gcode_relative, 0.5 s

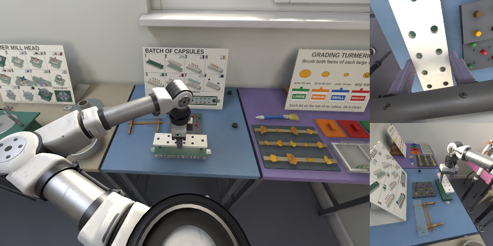R 593 38 91, 0 0 -100, 100 0 0, 55. Base. Camera 248 4 593, 65 3 -76, 5 -100 0

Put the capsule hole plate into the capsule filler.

G91 G1 X-0.2 Y-0.1 Z-12.8 A0.0 B0.0 C0.0 S41.0
